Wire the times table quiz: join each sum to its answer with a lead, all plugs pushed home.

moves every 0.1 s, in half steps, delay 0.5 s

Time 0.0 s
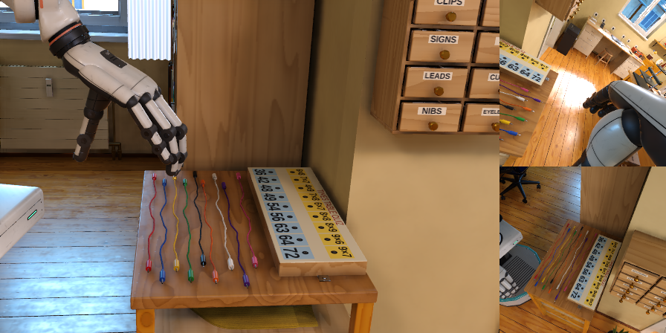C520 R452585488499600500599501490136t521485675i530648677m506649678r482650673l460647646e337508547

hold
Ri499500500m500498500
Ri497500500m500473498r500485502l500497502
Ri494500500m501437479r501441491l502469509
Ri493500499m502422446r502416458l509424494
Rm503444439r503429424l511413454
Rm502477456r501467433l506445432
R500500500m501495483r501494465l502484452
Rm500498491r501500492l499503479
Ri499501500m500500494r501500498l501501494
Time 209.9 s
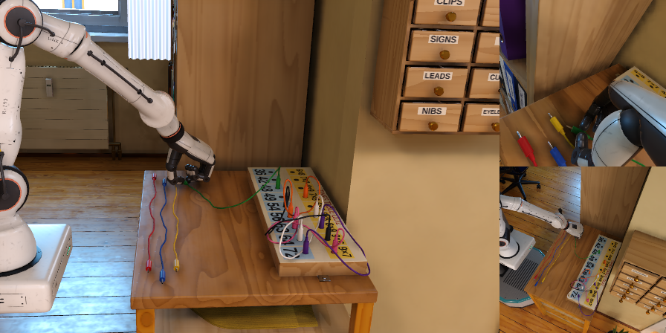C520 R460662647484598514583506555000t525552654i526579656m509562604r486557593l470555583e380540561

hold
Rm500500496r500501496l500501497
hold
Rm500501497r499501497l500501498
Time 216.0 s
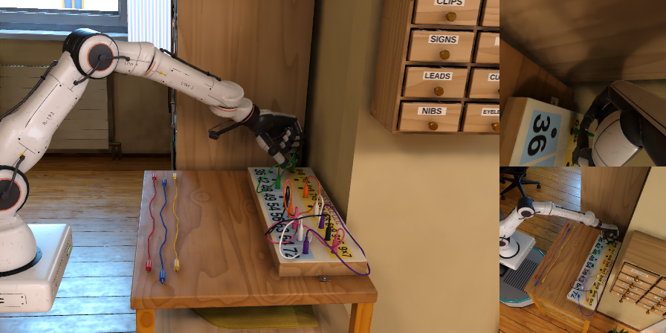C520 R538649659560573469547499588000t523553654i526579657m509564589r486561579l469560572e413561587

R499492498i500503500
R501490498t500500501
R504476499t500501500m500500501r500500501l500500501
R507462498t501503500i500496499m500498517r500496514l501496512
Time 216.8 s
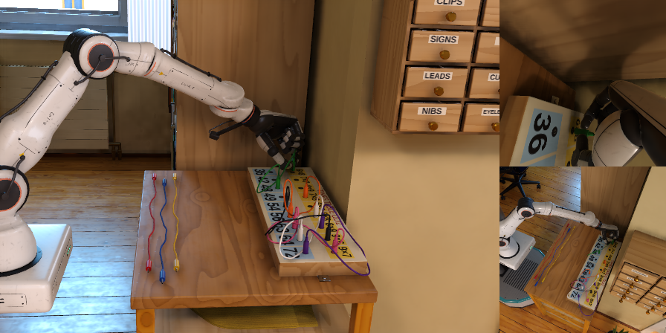C520 R538649659560573468547500588003t523550654i526584657m509564589r486561579l469560572e413561587

Rt500501499i500498499m499500500
R497504497t501507497i501493496m500500497r500500497l501500498
R497512497t502512494i502488493m500499495r500500496l501501496
R497522497t502514493i503486492r500500496
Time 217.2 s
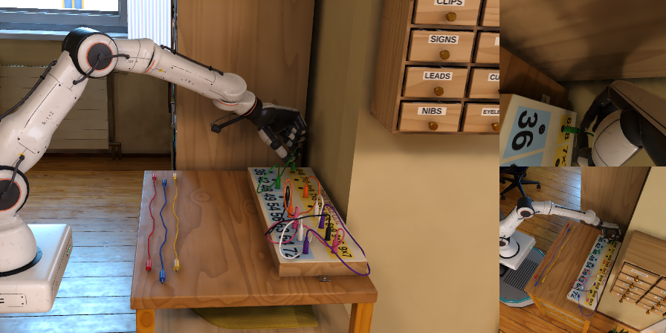C520 R539644659560573468547500588000t524554655i526579657m509562605r486557593l469556584e412560586

R500526494m500500495r500500496l501501496
R500528492m500500495r500500496l501501497
R498528491t504511496r500501496l501501497
R497522495m500500496r500501496l500501497
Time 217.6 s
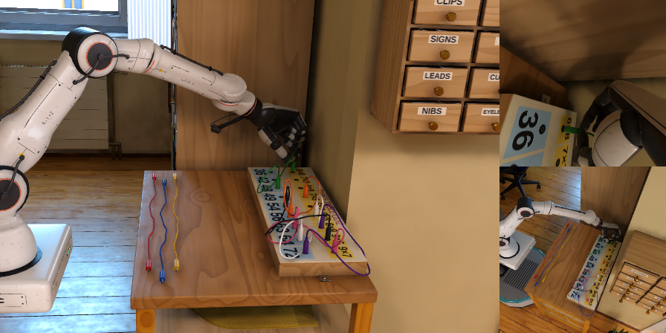C520 R539644658560573468547500588000t524555654i526578657m509562604r486557592l470556583e412560586

R495524495m500500496r500501496l500501497
R496524493
R496526491m500500496r500501496l500501497
R496524491
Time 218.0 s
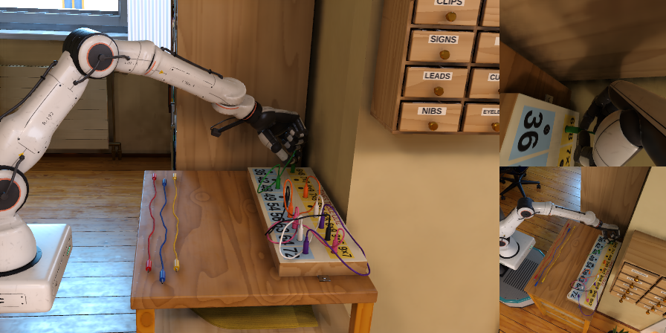C520 R539646658561573469547499589000t522557652i526578657m509562597r486557587l470557578e413560586

R497516495m500501497r499502498l500501498
R498508501
R498506501m500502499r499502499
hold
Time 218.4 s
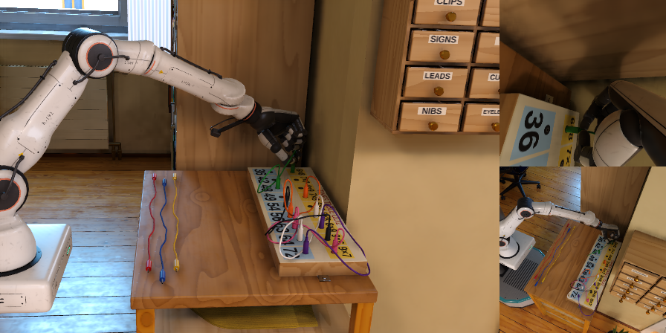C520 R539646658561573469547498588000t522557652i526579657m509561593r486558583l470559575e413560586

hold
R499504498500500500500t503510496i502487492m500500501r500500501l501499501
R499502496t503503499i501495496m500499507r500499502l500500503
Rt502495501i499503498m500497511r500497509l502496507
